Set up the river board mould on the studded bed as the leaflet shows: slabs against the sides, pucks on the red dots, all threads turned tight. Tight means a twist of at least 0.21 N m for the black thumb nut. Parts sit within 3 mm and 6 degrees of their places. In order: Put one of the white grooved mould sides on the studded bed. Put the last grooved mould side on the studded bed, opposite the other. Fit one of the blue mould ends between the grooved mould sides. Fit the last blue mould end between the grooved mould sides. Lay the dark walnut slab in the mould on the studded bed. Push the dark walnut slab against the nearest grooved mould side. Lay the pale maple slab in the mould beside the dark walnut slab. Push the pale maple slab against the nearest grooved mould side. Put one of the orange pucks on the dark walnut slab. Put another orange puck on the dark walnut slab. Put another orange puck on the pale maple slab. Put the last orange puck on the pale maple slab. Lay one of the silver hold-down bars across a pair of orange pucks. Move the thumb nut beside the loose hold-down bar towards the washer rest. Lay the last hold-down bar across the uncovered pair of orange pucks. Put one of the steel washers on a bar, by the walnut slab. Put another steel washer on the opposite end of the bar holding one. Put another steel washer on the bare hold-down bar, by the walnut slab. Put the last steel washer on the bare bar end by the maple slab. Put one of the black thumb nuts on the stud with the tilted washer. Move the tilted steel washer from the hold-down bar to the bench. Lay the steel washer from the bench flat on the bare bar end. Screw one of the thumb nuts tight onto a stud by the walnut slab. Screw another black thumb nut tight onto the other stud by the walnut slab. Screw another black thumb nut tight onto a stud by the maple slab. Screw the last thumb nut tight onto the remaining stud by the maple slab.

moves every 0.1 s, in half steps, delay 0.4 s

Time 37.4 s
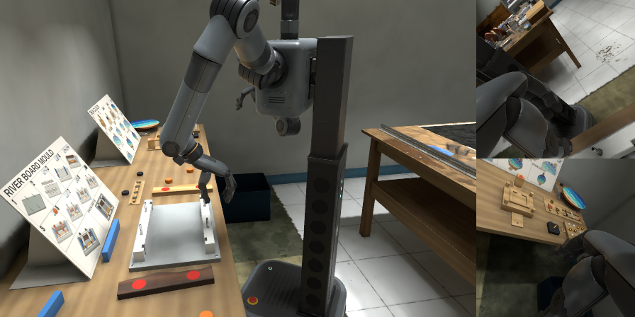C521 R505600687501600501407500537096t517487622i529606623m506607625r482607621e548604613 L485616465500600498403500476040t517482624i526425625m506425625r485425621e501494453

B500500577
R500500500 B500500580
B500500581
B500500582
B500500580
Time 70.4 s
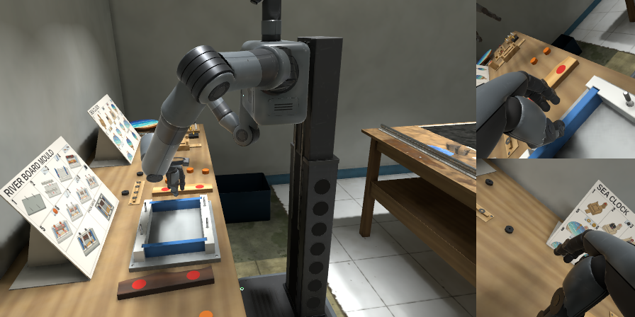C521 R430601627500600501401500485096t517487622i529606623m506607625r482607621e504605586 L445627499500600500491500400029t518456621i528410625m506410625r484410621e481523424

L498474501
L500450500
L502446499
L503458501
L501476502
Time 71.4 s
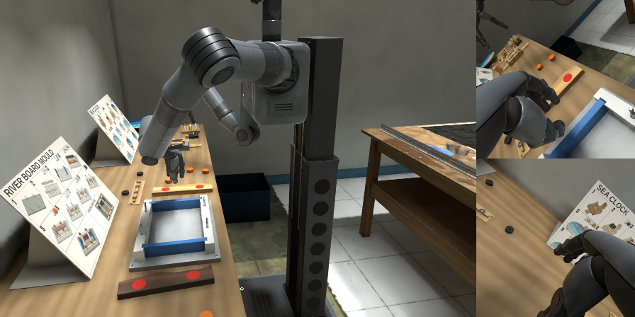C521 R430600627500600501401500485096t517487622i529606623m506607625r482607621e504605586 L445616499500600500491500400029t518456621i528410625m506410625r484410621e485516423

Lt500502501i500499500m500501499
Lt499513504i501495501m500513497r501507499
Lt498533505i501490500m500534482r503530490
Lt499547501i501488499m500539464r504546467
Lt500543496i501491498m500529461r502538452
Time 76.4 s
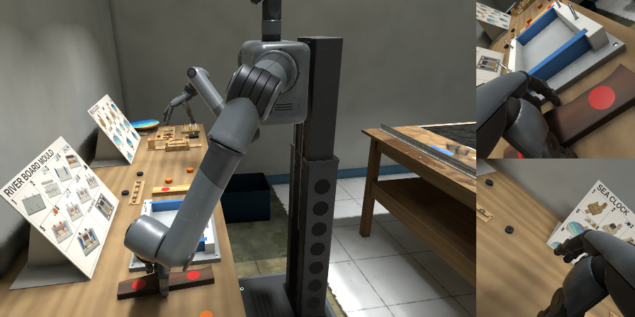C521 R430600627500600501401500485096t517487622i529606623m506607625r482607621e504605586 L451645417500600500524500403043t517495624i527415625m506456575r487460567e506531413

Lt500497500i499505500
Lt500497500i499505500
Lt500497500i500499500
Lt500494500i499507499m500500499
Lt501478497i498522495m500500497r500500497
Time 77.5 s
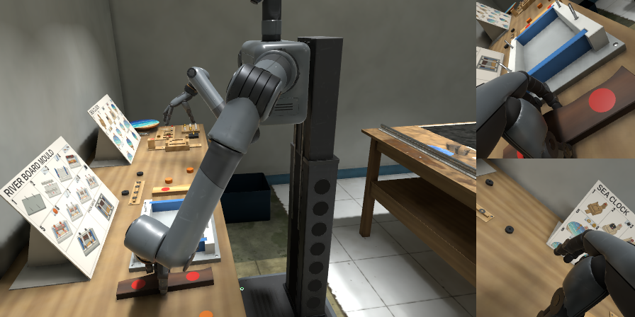C521 R430600627500600501401500485096t517487622i529606623m506607625r482607621e504605586 L451644417500600500524500403029t513487623i526426625m506456572r487460564e506531413

L495412539500530500500
L490436554502544499500m500500497r500499498
L488460561501552497500
L488480565499554498500
L490492564500554500500t511458487m500499498r500499499e452498510
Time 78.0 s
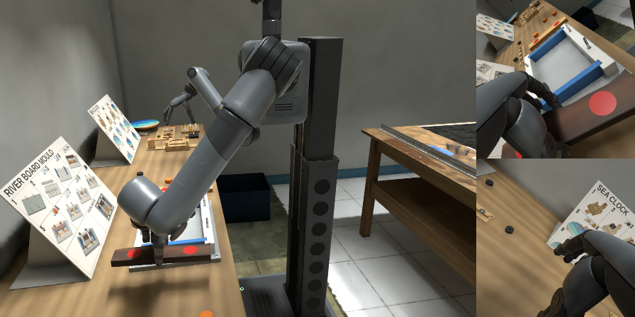C521 R430600627500600501401500485096t517487622i529606623m506607625r482607621e504605586 L451621421499600499514500401028t512486623i526426625m506456567r487460559e515518412

L491496563502554499500e442500514
L491498559502554499500
L491500559500554500500
L491498559500554500500
L491498559499552498500
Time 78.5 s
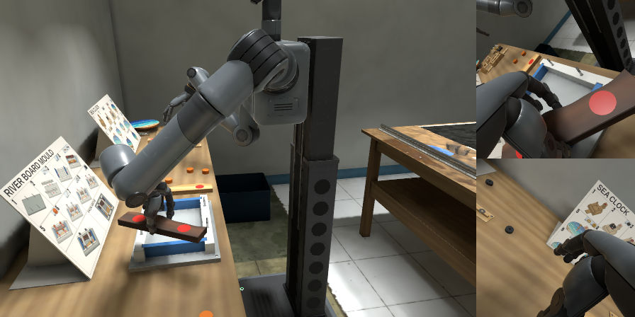C521 R430600627500600501401500485096t517487622i529606623m506607625r482607621e504605586 L448616438500600500465500406029t514486624i526426625m506455564r487458557e504517414

L491498559499552498500
L490500562500554500500
L490502564500554500500
L490508564500550500500t510457486r500499499e438502544
L490516564500546500500
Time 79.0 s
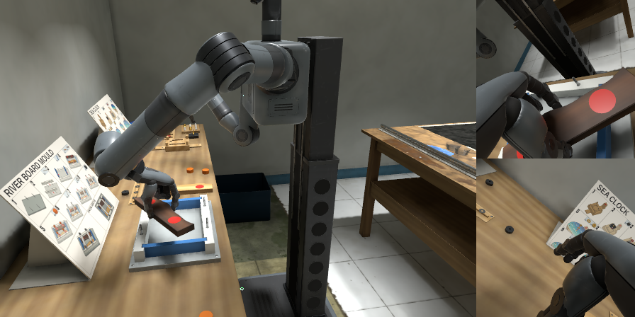C521 R430600627500600501401500485096t517487622i529606623m506607625r482607621e504605586 L445616454500600500423500436029t514486624i526426625m506455564r487458557e489518420

L491530556500538500500
L494546538500526500500
L499550520500512500500
L500544507501504502500
L500530500
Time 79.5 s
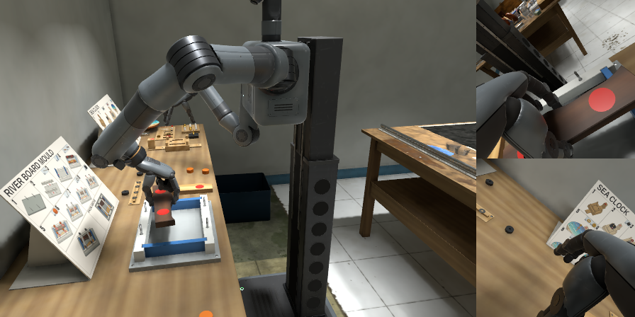C521 R430600627500600501401500485096t517487622i529606623m506607625r482607621e504605586 L442620471500600500403500476029t516486624i526425625m506455564r486457556e473521431

L502512499
hold
hold
hold
L500500500
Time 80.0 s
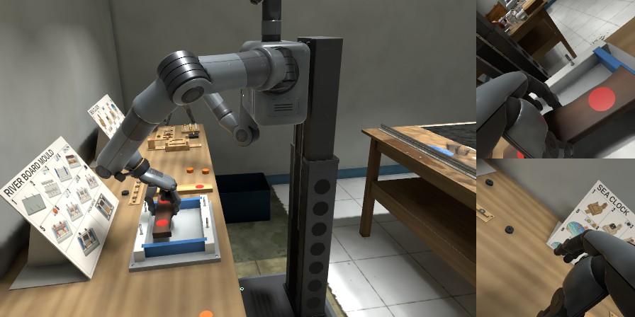C521 R430600627500600501401500485096t517487622i529606623m506607625r482607621e504605586 L441630474500600500402500482029t516486624i526425625m506455564r486457556e469527435

L501504502
L504508502
L504510502
L503510501
L502510499
L502510499
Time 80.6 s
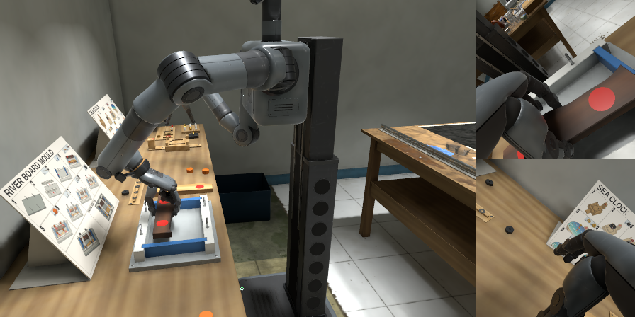C521 R430600627500600501401500485096t517487622i529606623m506607625r482607621e504605586 L442631474500600500402500482029t516486624i526425625m506455564r486457556e469527435

L500510500500498500500
L500510500
L500510500500500500500
L500510500
L500510500
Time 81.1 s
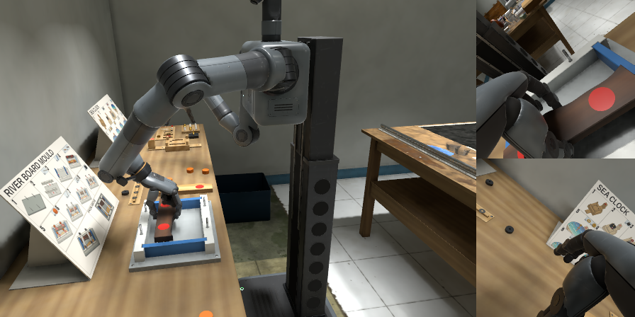C521 R430600627500600501401500485096t517487622i529606623m506607625r482607621e504605586 L442634474500600500402500482029t516486624i526425625m506455564r486457556e468529436

L500510500
L500510500
L500510500
L500510500
L501510502
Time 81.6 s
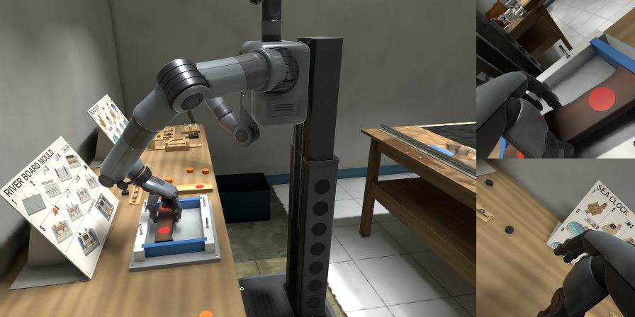C521 R430600627500600501401500485096t517487622i529606623m506607625r482607621e504605586 L442637474500600501402500482029t516486624i526425625m506455564r486457556e468532436

L501510502
L500510500
L500510500
L500510500
L500506500
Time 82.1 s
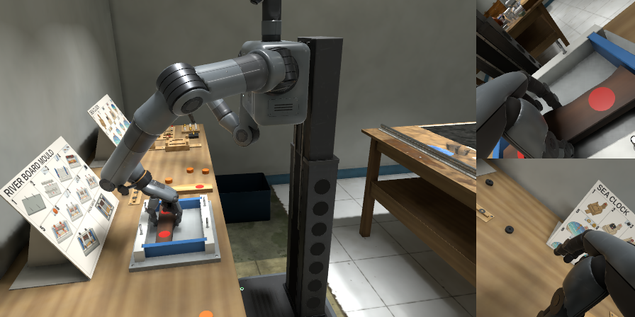C521 R430600627500600501401500485096t517487622i529606623m506607625r482607621e504605586 L442640474500600500402500481029t516486624i526425625m506455564r486457556e467534437

L500498500
hold
hold
hold
hold
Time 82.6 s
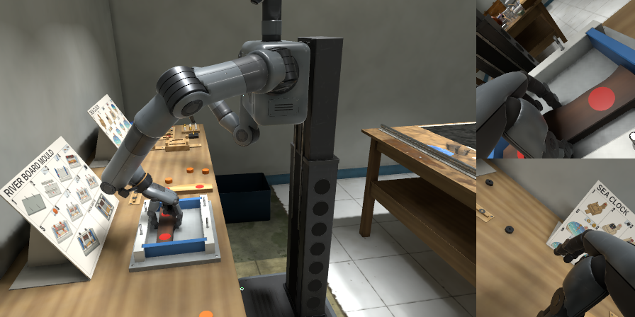C521 R430600627500600501401500485096t517487622i529606623m506607625r482607621e504605586 L442642474500600500402500481029t516486624i526425625m506455564r486457556e467535438

hold
L502500499t505473495i498526493
Lt501495500i500505500
Lt500501500i500499500
Lt500501500i500499500
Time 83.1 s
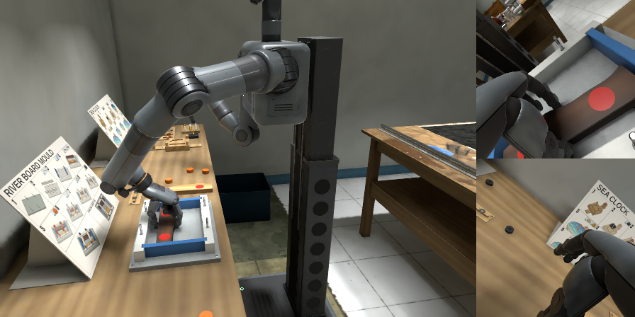C521 R430600627500600501401500485096t517487622i529606623m506607625r482607621e504605586 L442642474500600500402500482031t516487624i526425625m506455564r486457556e467535438

Lt500501500i500499500
Lt500501500i500498500
Lt501506499i501493499m500501503r500501503
Li501491500m500500506r500502506
Lt501503500i501495500m500500506r500503507
Lt500500501m500500506r500501506
L500498500499500503500t500499501i500501500m500501505r500500504
L503496501497500514500t500498500m500501504
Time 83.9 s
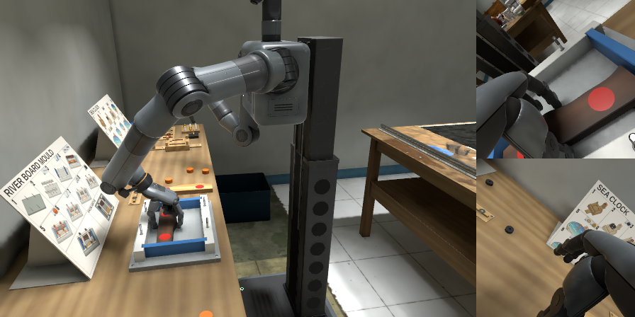C521 R430600627500600501401500485096t517487622i529606623m506607625r482607621e504605586 L442642474500600500402500482040t517493623i527417625m506456567r487458559e467535438

L506492501496500527500r500500502
L507490500495500532500
L507488500494500535500
L506490501495500537500
L503490501496500534500
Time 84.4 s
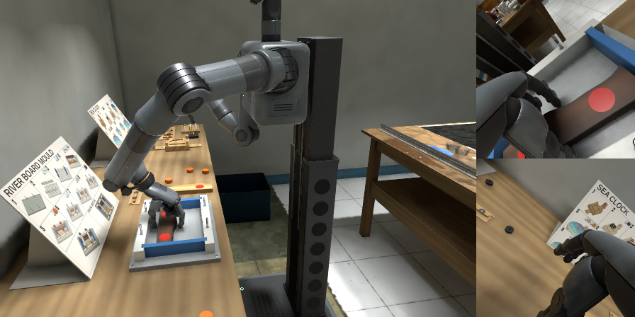C521 R430601627500600501401500485096t517487622i529606623m506607625r482607621e504605586 L442641474490599498402489482039t517492624i527416625m506457574r487459566e469531435

L498492501495500529500
L490494499497500521500
L482496498
L476498497499500503500
L476502497
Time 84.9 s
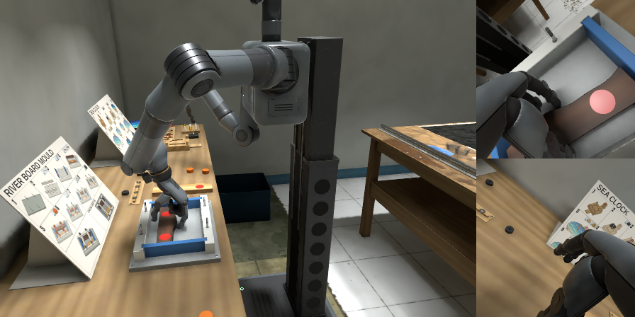C521 R430600627500600501401500485096t517487622i529606623m506607625r482607621e504605586 L442638474458591494411458483039t517492624i527416625m506457574r487460567e475522430

L481502496
L486500497
hold
L497500499
L500498500
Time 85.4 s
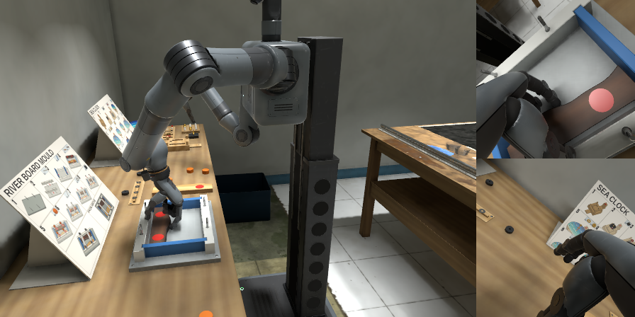C521 R430600627500600501401500485096t517487622i529606623m506607625r482607621e504605586 L436638473454589493413454483039t517492624i527415625m506457574r487460567e474522431

L506496501
L507492500499500496500
L504480499502500484500
L500466500503500476500
L497458499505500471500
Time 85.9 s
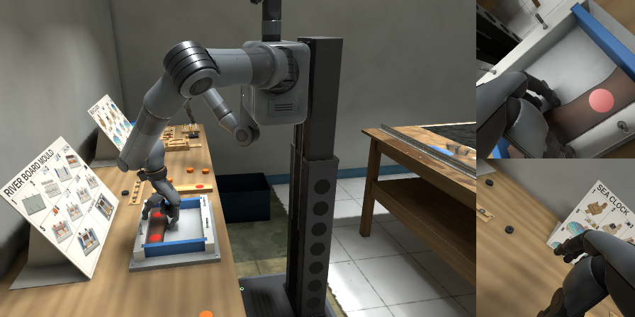C521 R430600627500600501401500485096t517487622i529606623m506607625r482607621e504605586 L436637473454589493413454483039t517492624i527415625m506457574r487460567e474522431

L494456499506500465500
L493460500506500462500
L491468501506500465500
L493478500503500469500e474508527
L494486499503500476500e480512520
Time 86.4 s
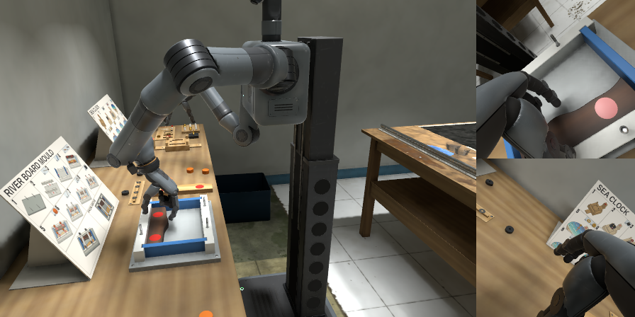C521 R430600627500600501401500485096t517487622i529606623m506607625r482607621e504605586 L437628473476597496405476482039t517492624i527416625m506457574r487460567e473521431

Le491510508
L500500500501500497500
hold
hold
L502480511500502500500t500505500i501495500
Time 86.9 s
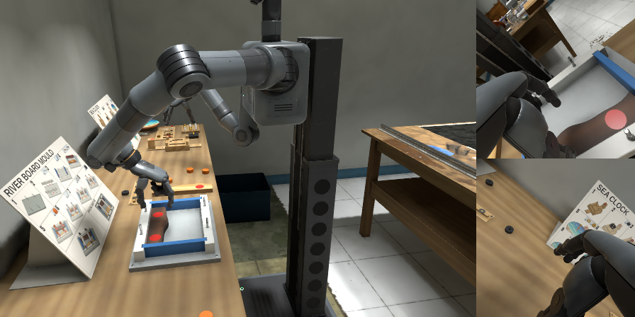C521 R430600627500600501401500485096t517487622i529606623m506607625r482607621e504604586 L436623473500600501402500481039t517492624i527416625m506457574r487460567e469524436

L503462527500508500500
L506466560500524500500
L511480589500542500500t500502500
L512490598497550499500
L511498593498552501500e454494579
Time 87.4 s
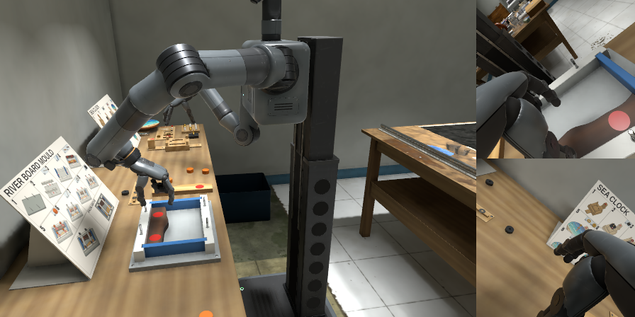C521 R430600627500600501401500485096t517487622i529606623m506607625r482607621e505604586 L436619476500600501401500484044t517495624i527412625m506457574r487460567e468522436

L510500587500554500500
L511498582500554500500
L510500580500554500500
L512500580500552500500
L511500582500552500500
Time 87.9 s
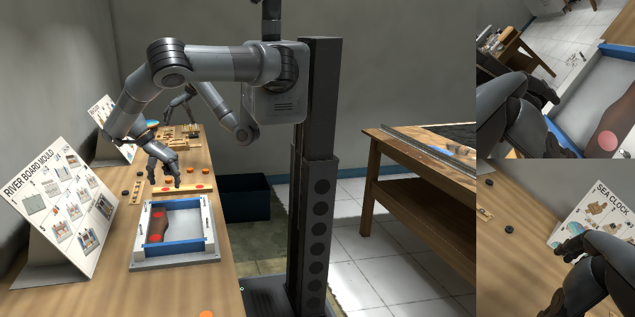C521 R430601627500600501401500485096t517487622i529606623m506607625r482607621e504605586 L439616500501600500405500530047t517497624i527411625m506457574r487460567e457520454

L509500583500554500500
L511502586501554502500
L512506588501552502500
L511524586500548500500
L509542578500542500500
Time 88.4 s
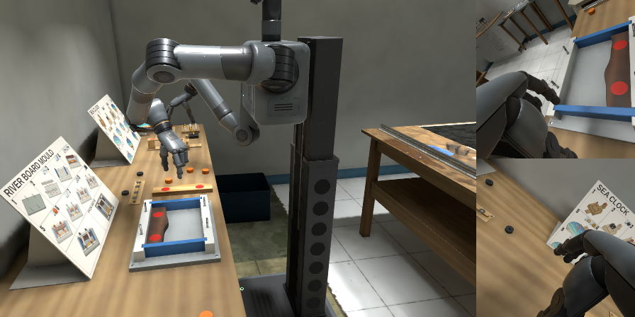C521 R430600627500600501401500485096t517487622i529606623m506607625r482607621e504605586 L441616523501600500432501573047t517497624i527411625m506457574r487460567e451522477

L506558553501528502500
L503564522501512502500
L501556504
L501540497
L502522499
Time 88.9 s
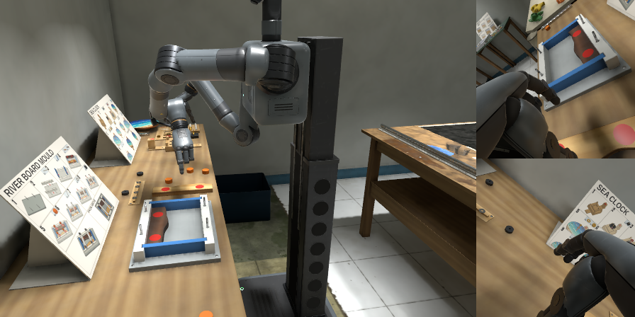C521 R430601627500600501401500485096t517487622i529606623m506607625r482607621e504605586 L444625544501600499467501594047t517497624i527411625m506457574r487460567e452529501

hold
L500500500
hold
hold
hold
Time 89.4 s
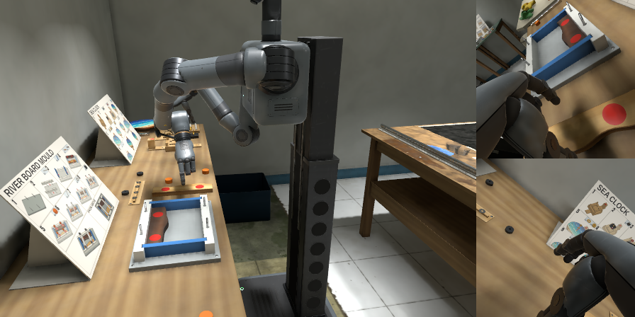C521 R430600627500600501401500485096t517487622i529606623m506607625r482607621e504605586 L444634545500600500468500595047t517497624i527411625m506457574r487460567e453535503

L499526498500502500500e503536493
L497550499e508564490
L500554500e511564495
L500542500e512548499
L500524500e507526500
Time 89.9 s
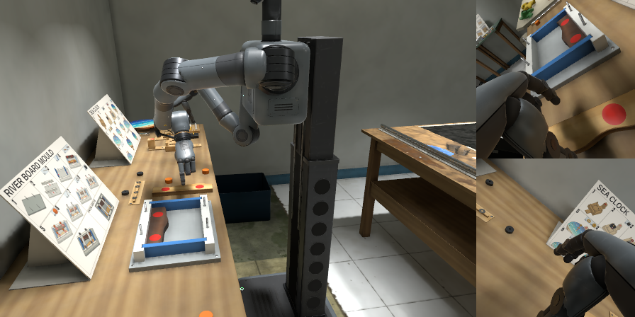C521 R430600627500600501401500485096t517487622i529606623m506607625r482607621e504605586 L443636544500600500468500595047t517497624i527411625m506457574r487460567e454538503

Le502508499
hold
hold
Lt500498500i500503500
Lt500496500i499505500
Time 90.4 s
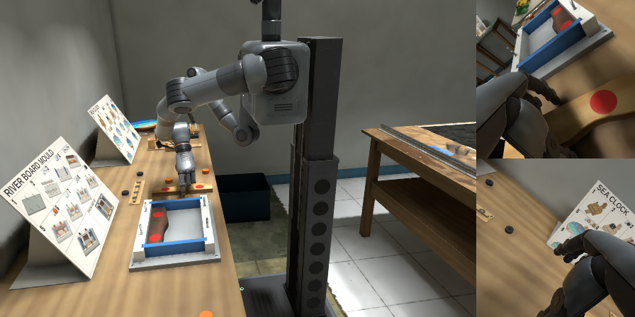C521 R430601627500600501401500485096t517487622i529606623m506607625r482607621e504605586 L443645544500600500468501595047t517497624i527411625m506457574r487460567e456549502

Lt500496500
Lt500496500i499505500
Lt500496500i500505500
Li500505500
Lt500497500i500505500
Lt500497500i500505500
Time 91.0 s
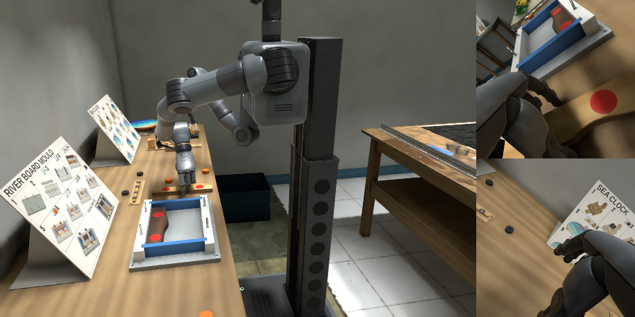C521 R430600627500600501401500485096t517487622i529606623m506607625r482607621e504605586 L443645544500600500468500595041t517494624i527415625m506457574r487460567e456549502

Lt500497500i500505500
Lt500497500i500501500
Lt500494500i499507499r500500499
Lt501478497i498523495m500500498r500500497
Lt503463491i497536487m500500497
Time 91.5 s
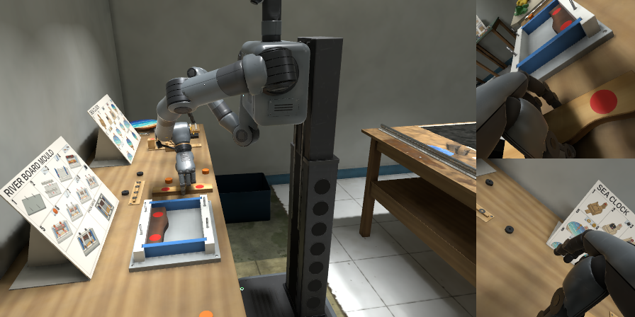C521 R430600627500600501401500485096t517487622i529606623m506607625r482607621e504605586 L443645544500600500468500595032t517489624i526423625m506457574r487460567e456549502

Lt504459489i497538485m500500497r500500497
L500496500t506457487i496540483m500500497r500500497
L500474500m500500497r500500497e495494484
L500446500t510458487m500500497r500500497
L501418494m500500497r500500497
L502400489500498500500
L506402465500482500500t511459487m500500497r500499498
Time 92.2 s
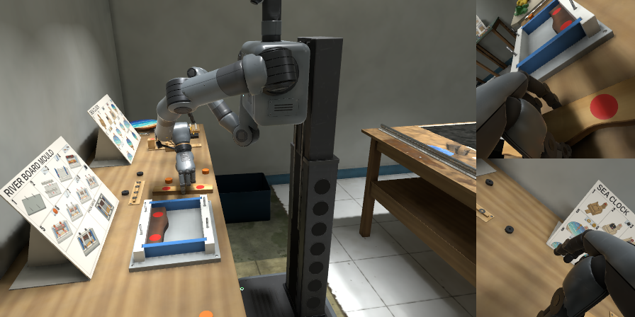C521 R430600627500600501401500485096t517487622i529606623m506607625r482607621e504605586 L443644544500600500468500595028t512486623i526425625m506456570r487459562e455548501

L510418443500462500500
L511446426499452498500
L511472419499448498500t511458487m500499498r500499499
L512492420499446498500
L513498425499446498500
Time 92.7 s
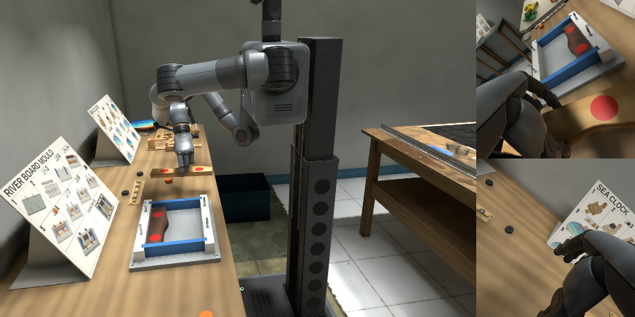C521 R430601627500600501401500485096t517487622i529606623m506607625r482607621e504605586 L444621539500600500460499591028t513486623i526425625m506456566r487459558e451534486

L511500430499446498500
L511500430499446498500
L511500430502448499500
L511500430502448499500
L511500430499448498500
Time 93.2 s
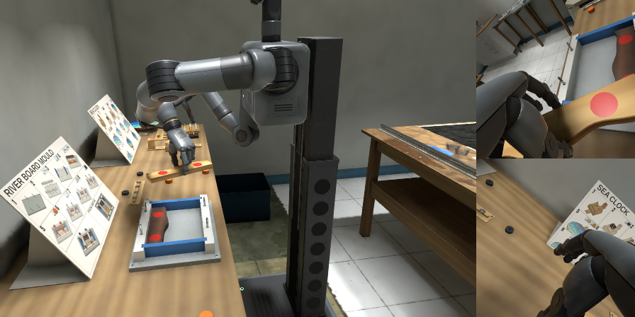C521 R430600627500600501401500485096t517487622i529606623m506607625r482607621e504605586 L448616518499600500421500561029t515486624i526425625m506455563r487458557e454533461

L510500428499448498500
L511500426500448500500
L513504422500448500500
L513512422500452500500
L511522426500456500500
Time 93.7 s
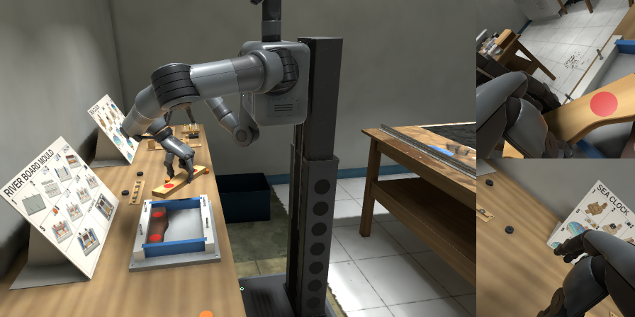C521 R430600627500600501401500485096t517487622i529606623m506607625r482607621e504605586 L451616499500600500401500515029t516486624i526425625m506455563r487458557e467532438

L507540445502470499500
L505552468500484500500
L501550487499492498500
L499538498
L501520502
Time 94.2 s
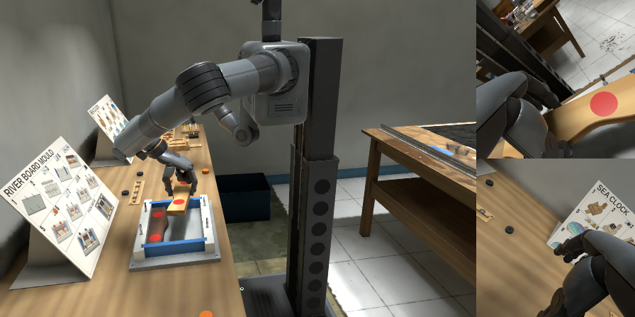C521 R430600627500600501401500485096t517487622i529606623m506607625r482607621e504605586 L454620479500600500405500470029t516486624i526425625m506455563r487458557e483532423

hold
hold
hold
L500500500
L500504500500498500500
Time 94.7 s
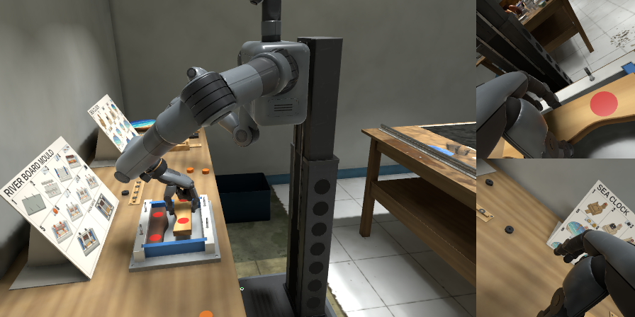C521 R430600627500600501401500485096t517487622i529606623m506607625r482607621e504605586 L455630476501600500406501465029t516486624i526425625m506455563r487458557e483536423

L502508499500496500500
L503510501
L503510501
L502510499
L500510500
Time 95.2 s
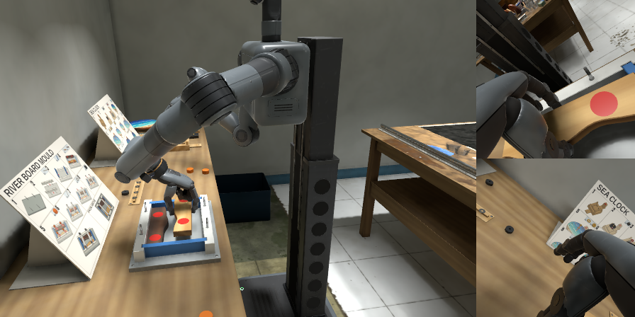C521 R430600627500600501401500485096t517487622i529606623m506607625r482607621e504605586 L455631476501600500407501464029t516486624i526425625m506455563r487458557e483537423

L501510502
L500510500
L500510500
L500510500
L500510500
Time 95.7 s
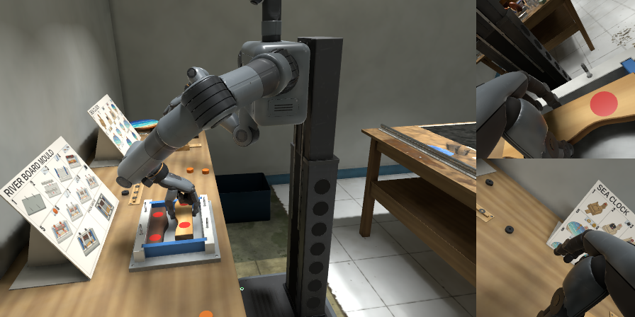C521 R430600627500600501401500485096t517487622i529606623m506607625r482607621e504605586 L455634476501600500407501464029t516486624i526425625m506455563r487458557e483538424

L500510500t510458487i497541483r500499499
L501510502
L501510502
L500510500
L499510498
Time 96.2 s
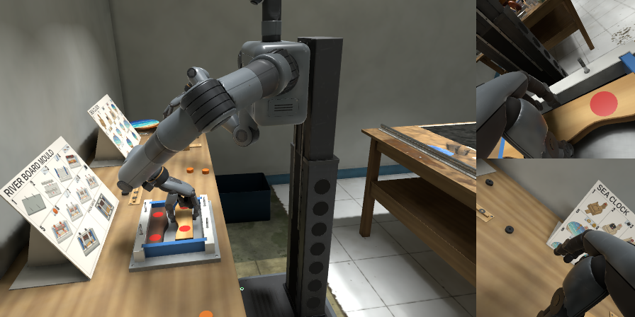C521 R430600627500600501401500485096t517487622i529606623m506607625r482607621e504605586 L455637476501600500407501464029t516486624i526425625m506455563r486458557e482540424

L501510497
L502510499
L500510500
L500510500
L500506500t507457486
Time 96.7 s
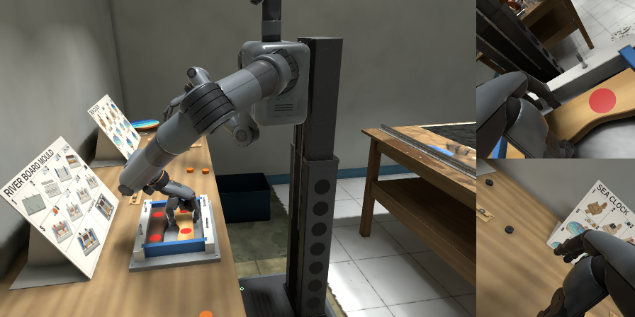C521 R430600627500600501401500485096t517487622i529606623m506607625r482607621e504605586 L455640476501600500407501464030t518487624i526425625m506455563r486457556e481542425

L500498500
hold
hold
hold
Lt506458487
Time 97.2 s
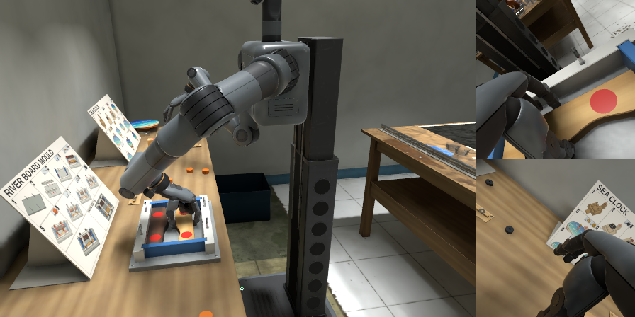C521 R430600627500600501401500485096t517487622i529606623m506607625r482607621e504605586 L455642476500600500407500464030t518487624i526425625m506455563r486457556e481543426

hold
L500500500t504471494i498528491
Lt502493499i500507499
Lt501501500i500499500
Lt501501500i500499500
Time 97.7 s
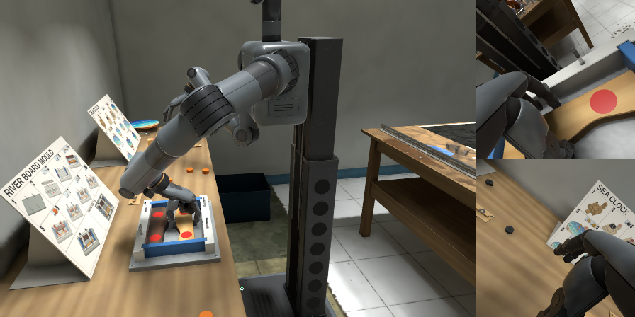C521 R430600627500600501401500485096t517487622i529606623m506607625r482607621e504605586 L455642476500600500407500464029t517486624i526425625m506455563r486457556e481543425

Lt501501500i500499500
Lt501501500i500498500
Lt501505500i501494500m500501503r500501502
Lt500506500i501492500m500500506r500502506
Lt499502500i500495500m500500506r500503506
Lt499499500i500499500m500500506r500502506
L500500500499500496500m500500505r500501505
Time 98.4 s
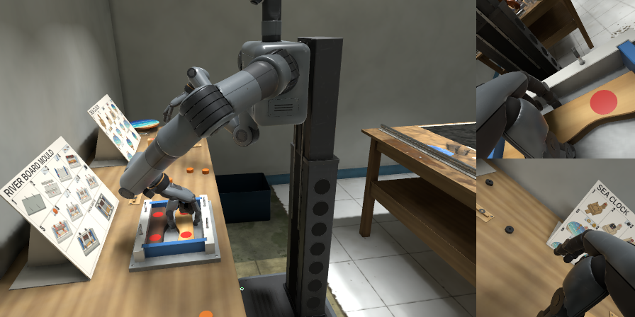C521 R430600627500600501401500485096t517487622i529606623m506607625r482607621e504605586 L455642476501600500407501464035t518490624i526421625m506455564r486457556e481543426

L499496498502500484500t499498500m500500504
L496492498505500475500
L493490500505500468500
L493490500505500463500
L494490499505500463500
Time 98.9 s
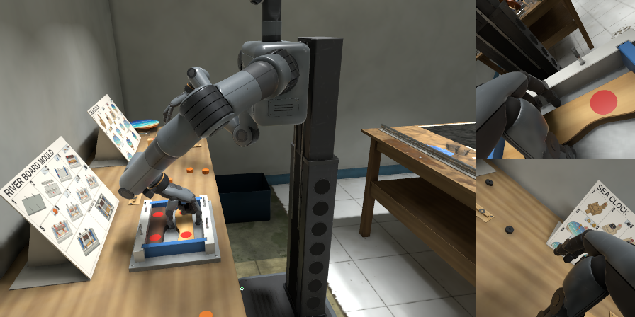C521 R430600627500600501401500485096t517487622i529606623m506607625r482607621e504605586 L455641476503600500407503464040t517492624i527416625m506456573r487460565e480544427

L497492499504500466500
L501494502505500471500
L509496503505500478500
L520498501501500487500
L524498501
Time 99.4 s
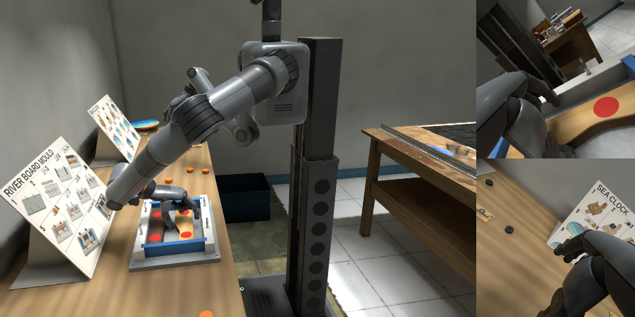C521 R430600627500600501401500485096t517487622i529606623m506607625r482607621e504605586 L454638476534594506413534464039t516492624i527416625m506456574r487460566e473552436

L524498501t501499500
L520500501
L513502501
L508500502
hold
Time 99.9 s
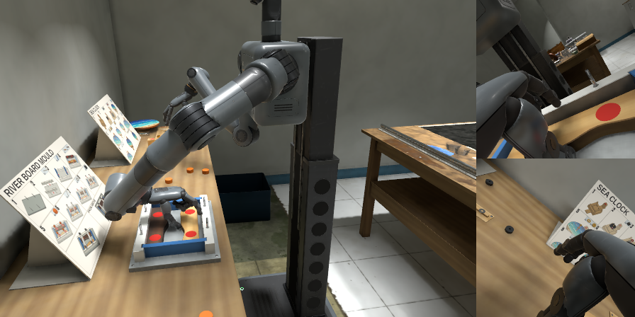C521 R430600627500600501401500485096t517487622i529606623m506607625r482607621e504605586 L459637476547588508419547465039t516492624i527416625m506456574r487460566e474554436

L500500500t500499500
L497498499
L494492499499500503500t500498500
L494480499499500513500
L498466501497500524500t500499500
